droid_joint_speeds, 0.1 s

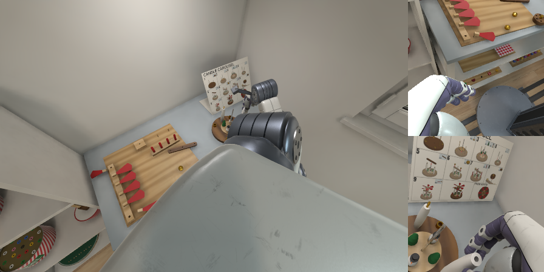R joints -31 19 69 128 27 -90 28, 181 -618 1018, 3 1 -100, 36 -93 0, 14, tips 16 30 125, 24 60 126, 7 58 125, -10 42 57, -22 42 52. L joints -57 39 48 133 95 -92 -11, 151 333 1006, -57 -36 -74, -79 49 37, 96, tips 15 12 123, 21 -106 124, 4 -106 125, -13 -107 122, -28 -104 102. Torso joints 821. Base. Head -58 55. Camera 88 -61 1522, 30 -49 -82, -85 -53 0

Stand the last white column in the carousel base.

[0.01, -0.09, -0.09, -0.06, -0.08, 0.15, -0.03, 1.00, 0.000, 0.000, 0.000, 0.000, 0.000, 0.000, 0.000, 0.000, 0.000, 0.000, 0.000, 0.000, 0.000, 0.000, 0.000, 0.00, 0.00, 0.00, 0.00, 0.00, 0.00, 0.00, 0.00, 0.000, 0.000, 0.000, 0.000, 0.000, 0.000, 0.000, 0.000, 0.000, 0.000, 0.000, 0.000, 0.000, 0.000, 0.000, -0.001, 0.000, 0.000, 0.00, 0.00, 0.00]
